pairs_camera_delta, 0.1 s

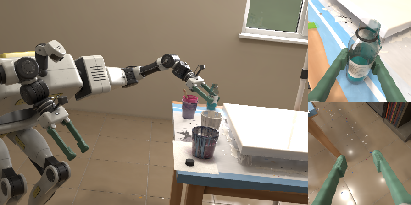R -257 163 1363, 60 80 -8, -43 24 -87, 57. L 305 -15 2098, 64 65 -42, -65 17 -74, 44. Camera 673, 10 -94 -31

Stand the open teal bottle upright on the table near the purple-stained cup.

R: position x=+0 y=+0 z=+0 | L: position x=+0 y=+3 z=+1 rotation rx=+0.1 ry=+0.0 rz=+0.1 grip=-6
